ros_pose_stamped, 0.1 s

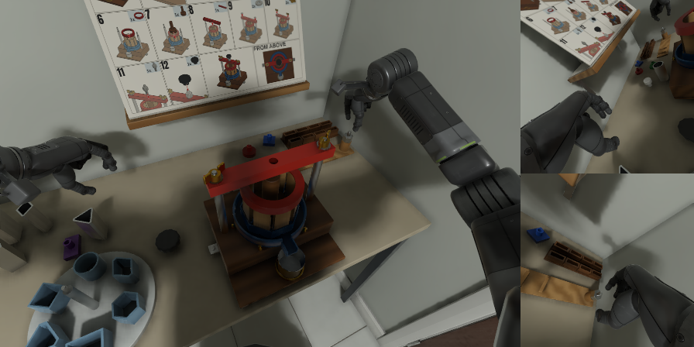R 633 -416 151, -3 -14 -99, 99 -10 -2, 26, tips 15 19 125, 15 75 126, 7 43 74, -10 40 66, -21 39 59. L 520 231 181, 21 -15 -97, -79 55 -26, 44, tips 15 -17 125, 23 -77 126, 6 -76 125, -10 -41 66, -21 -39 60. Base. Head -13 43. Camera 111 -18 578, 65 -16 -74, -22 -98 2
right_pose: {position: {x: 0.6335, y: -0.4155, z: 0.1507}, orientation: {x: 0.740, y: 0.668, z: -0.061, w: 0.042}}
right_gripper: {position: 0.0256}
right_thumb: {thumb_x: 0.0145, thumb_y: 0.0187, thumb_z: 0.1245}
right_index: {index_x: 0.0149, index_y: 0.0752, index_z: 0.1255}
right_middle: {middle_x: 0.0065, middle_y: 0.0433, middle_z: 0.0745}
right_ring: {ring_x: -0.0096, ring_y: 0.0401, ring_z: 0.0659}
right_little: {little_x: -0.0211, little_y: 0.0391, little_z: 0.0593}
left_pose: {position: {x: 0.5199, y: 0.2306, z: 0.1811}, orientation: {x: -0.460, y: 0.878, z: -0.115, w: 0.060}}
left_gripper: {position: 0.0444}
left_thumb: {thumb_x: 0.0148, thumb_y: -0.0170, thumb_z: 0.1246}
left_index: {index_x: 0.0234, index_y: -0.0766, index_z: 0.1257}
left_middle: {middle_x: 0.0059, middle_y: -0.0761, middle_z: 0.1252}
left_ring: {ring_x: -0.0099, ring_y: -0.0406, ring_z: 0.0660}
left_little: {little_x: -0.0211, little_y: -0.0388, little_z: 0.0600}
base: {forward: 0.0000, left: 0.0000, turn_left: 0.000}
head: {pan: -0.220, tilt: 0.758}

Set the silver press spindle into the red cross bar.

right_pose: {position: {x: 0.6534, y: -0.4364, z: 0.1234}, orientation: {x: 0.788, y: 0.610, z: -0.066, w: 0.049}}
right_gripper: {position: 0.0255}
right_thumb: {thumb_x: 0.0146, thumb_y: 0.0185, thumb_z: 0.1245}
right_index: {index_x: 0.0148, index_y: 0.0754, index_z: 0.1255}
right_middle: {middle_x: 0.0065, middle_y: 0.0433, middle_z: 0.0746}
right_ring: {ring_x: -0.0097, ring_y: 0.0403, ring_z: 0.0661}
right_little: {little_x: -0.0210, little_y: 0.0394, little_z: 0.0592}
left_pose: {position: {x: 0.5199, y: 0.2308, z: 0.1810}, orientation: {x: -0.460, y: 0.878, z: -0.116, w: 0.059}}
left_gripper: {position: 0.0442}
left_thumb: {thumb_x: 0.0147, thumb_y: -0.0171, thumb_z: 0.1246}
left_index: {index_x: 0.0234, index_y: -0.0767, index_z: 0.1257}
left_middle: {middle_x: 0.0059, middle_y: -0.0760, middle_z: 0.1252}
left_ring: {ring_x: -0.0099, ring_y: -0.0407, ring_z: 0.0660}
left_little: {little_x: -0.0208, little_y: -0.0387, little_z: 0.0600}
base: {forward: -0.0002, left: -0.0002, turn_left: -0.001}
